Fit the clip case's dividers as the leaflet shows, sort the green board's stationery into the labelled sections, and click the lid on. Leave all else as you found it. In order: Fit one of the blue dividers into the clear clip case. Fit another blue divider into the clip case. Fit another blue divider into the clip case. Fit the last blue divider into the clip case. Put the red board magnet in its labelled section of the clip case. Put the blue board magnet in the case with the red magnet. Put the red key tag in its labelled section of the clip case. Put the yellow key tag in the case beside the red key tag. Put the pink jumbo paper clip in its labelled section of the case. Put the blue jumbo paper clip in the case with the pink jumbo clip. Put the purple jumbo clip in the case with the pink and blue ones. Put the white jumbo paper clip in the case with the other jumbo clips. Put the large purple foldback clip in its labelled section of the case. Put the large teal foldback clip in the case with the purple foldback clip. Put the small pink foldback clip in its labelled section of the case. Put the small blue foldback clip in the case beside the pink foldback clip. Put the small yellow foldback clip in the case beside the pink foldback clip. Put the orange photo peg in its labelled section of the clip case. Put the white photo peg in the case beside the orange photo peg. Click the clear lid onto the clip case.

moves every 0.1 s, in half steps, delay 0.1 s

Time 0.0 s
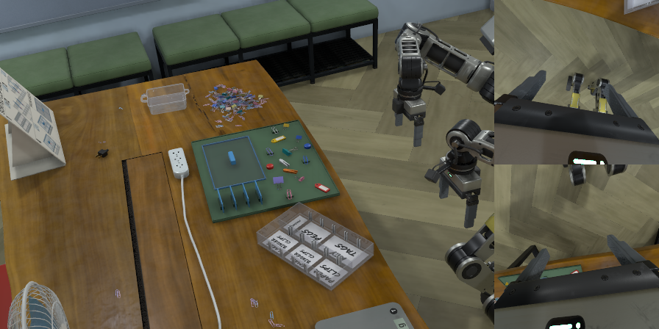C535 R592763642500600500524500403110e608719711 L602760550500600500476500597110e658717506

hold
R500494500 L500494500
R500482500e500482500 L500482500e500482500
R500466500e500464500 L500466500e500464500
R500454500e500456500 L500454500e500456500
R500448500e500456498 L500448500e500456502
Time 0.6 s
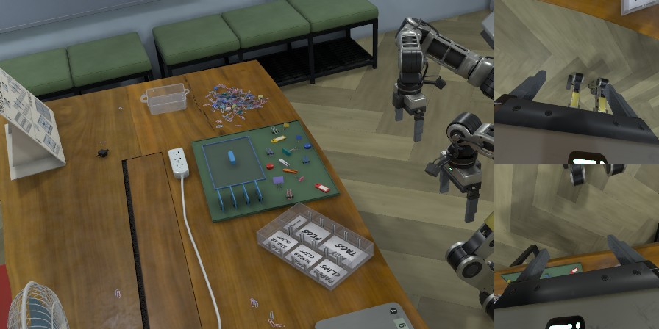C535 R592757642500600500524500403110e608715711 L602755550500600500476500597110e658713506

R500456500e500458498 L500456500e500458500
R500460500e500460500 L500460500e500460500
R500462500e500460500 L500462500e500460500
R500468500e500462502 L500468500e500462498
R500484500e498476502 L500484500e500476498
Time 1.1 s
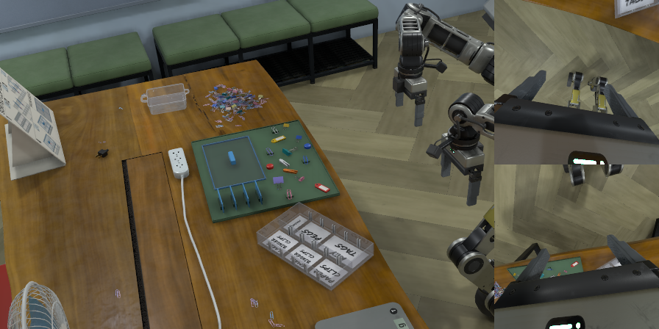C535 R592744642500600500524500403110e608701711 L602742550500600500476500597110e658699506

R500498500
hold
hold
hold
hold
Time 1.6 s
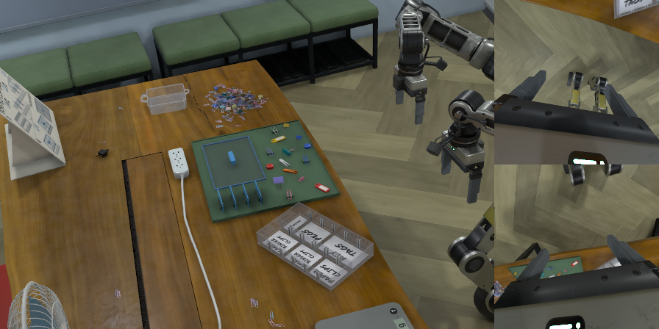C535 R592744642500600500524500403110e608700711 L602741550500600500476500597110e658699506

B506500508
B518500523
L498502498 B527501535
B527501535
R500500498 B516500521
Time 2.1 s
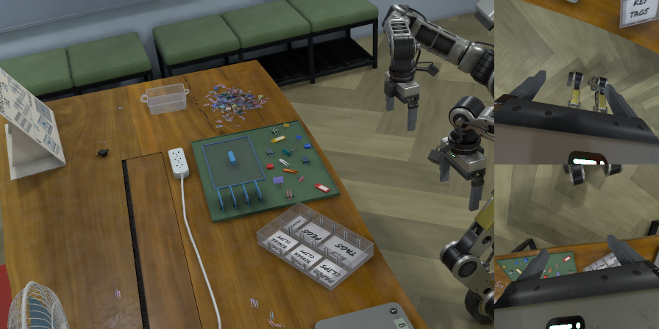C535 R583744632500600500531500405110e596700704 L599742541500600500469500595110e659698503

R504498503 B508500506
B512500500
B525500501
B539500503
B549501504
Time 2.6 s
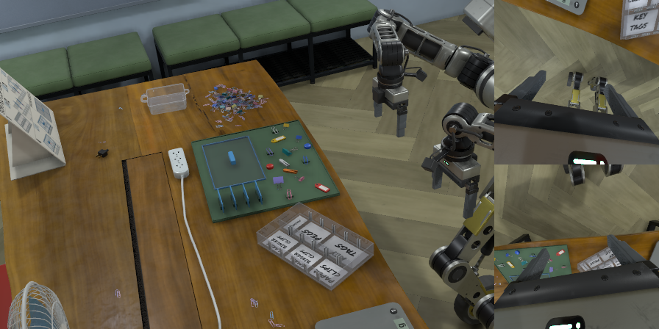C535 R573744626500600500534500406110e584700697 L592741535500600500466500594110e654698498

B556501505
B560500506
B561500506
B559500505
L500500500 B554500504
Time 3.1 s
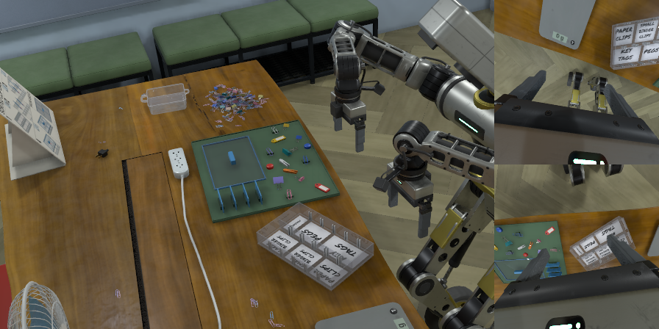C535 R539744611500600500536500407110e547700682 L561741521500600500464500593110e622699485

B546500504
B535500503
B523500502
B510500501
hold
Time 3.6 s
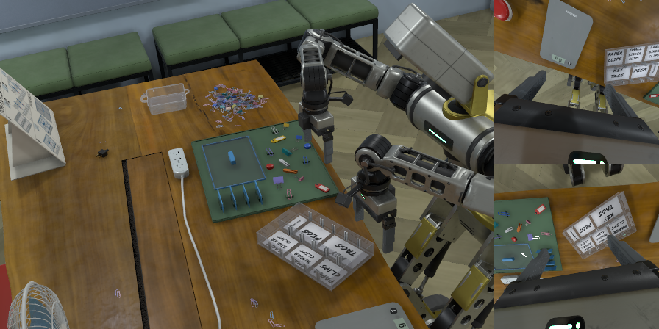C535 R523744604500600500537500407110e530700675 L545742514500600500463500593110e607699479

hold
R484498514500514500487 L513492480 B501500500
R466498527500530500472 L526486457
R459500534500538500500 L541490437
R459506534500538500485 L549498428
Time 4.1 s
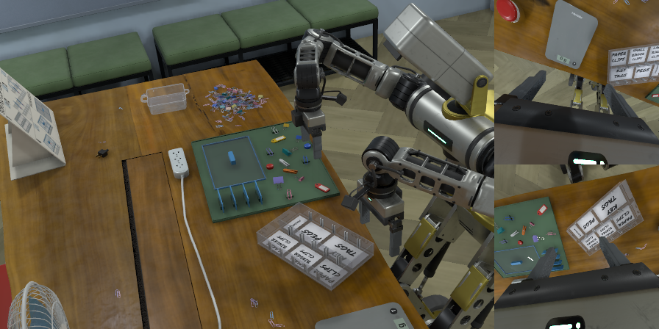C535 R519744608500600500523500403082e531701677 L549740508500600500463500593110e611700476

R459514534500538500500 L541508437
R457520534500538500486 L529514456
R459522534500538500500 L515510478
R461524533500538500485 L505504493
R463526531500538500500e508510517
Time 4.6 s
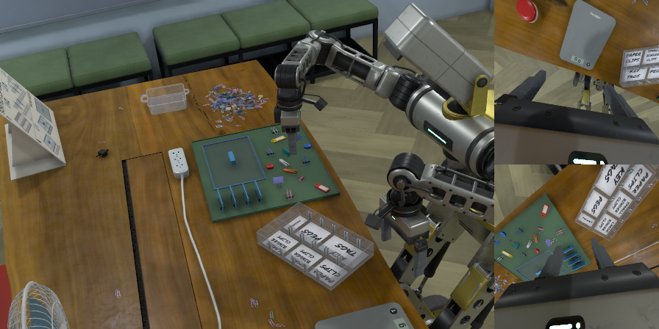C535 R507748617501600500486500401040e532706683 L558741496500600500463500593110e623706471

R463528531500538502488e508508515
R464530529500538502500
R464532529500538500500
R465534529500538500500
R466536527500538500500
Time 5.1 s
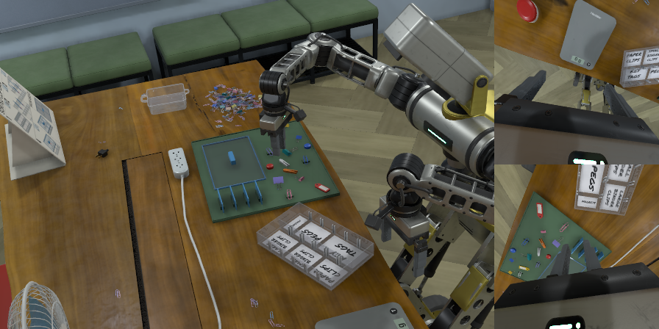C535 R497756626500600499451500413026e534709687 L558742495500600500463500593110e623706471

R468536528502538500500
R468538526502538500497
R470538526500538502497
R470540524500538502500
R470542524500538500500
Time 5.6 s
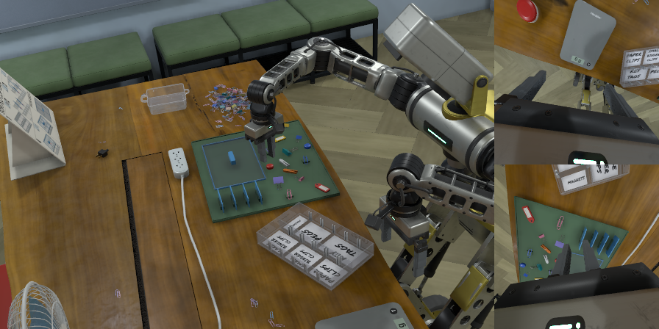C535 R487768634500600500420500440023e534715689 L558741496500600500463500593110e623706471

R473544522500536500500e498508500
R475546521500538500500
R477544519500538500500
R479544517500534500500
R482540514500530502500
